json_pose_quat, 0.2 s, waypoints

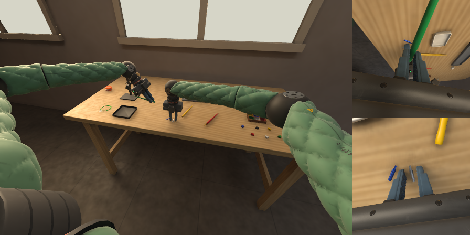R 752 348 12, 0 0 -100, 20 -98 0, 22. L 737 489 122, 15 -51 -85, 98 -5 20, 9. Camera 142 45 543, 72 33 -61, 42 -91 0
{"right": {"position": [0.752, 0.348, 0.012], "rotation": [0.000, 0.995, 0.100, 0.000], "gripper": 0.022}, "left": {"position": [0.737, 0.489, 0.122], "rotation": [0.247, 0.713, 0.645, -0.120], "gripper": 0.009}}

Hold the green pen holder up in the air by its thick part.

{"right": {"position": [0.752, 0.348, 0.011], "gripper": 0.000}, "left": {"gripper": 0.000}}
